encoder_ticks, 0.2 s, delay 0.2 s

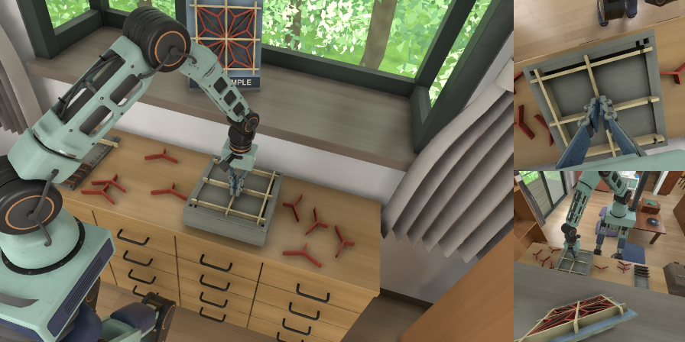R joints 32 48 -1 96 0 36 -33, 474 -280 109, 0 -1 -100, -1 100 -1, 5. Torso joints 285. Base. Camera -269 -451 934, 71 11 -69, 26 -96 12
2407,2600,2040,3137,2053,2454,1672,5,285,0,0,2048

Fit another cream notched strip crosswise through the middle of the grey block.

2407,2600,2040,3138,2053,2454,1672,17,285,0,0,2048
